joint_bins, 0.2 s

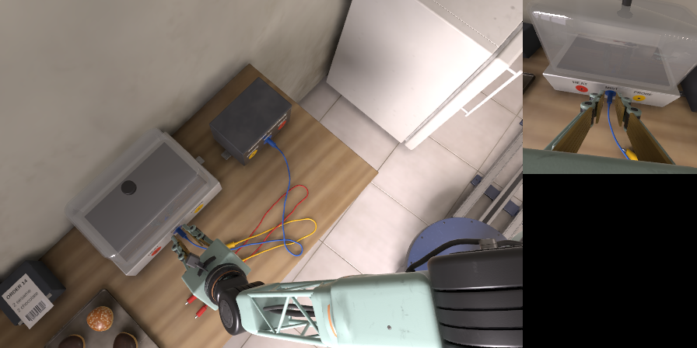R joints -49 62 89 82 -31 -43, 835 651 64, 70 1 -71, 2 -100 0, 28. Torso joints 227. Camera 613 584 1085, 18 -19 -97, -73 -68 0

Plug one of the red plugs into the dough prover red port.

131 121 143 82 140 152 40 128
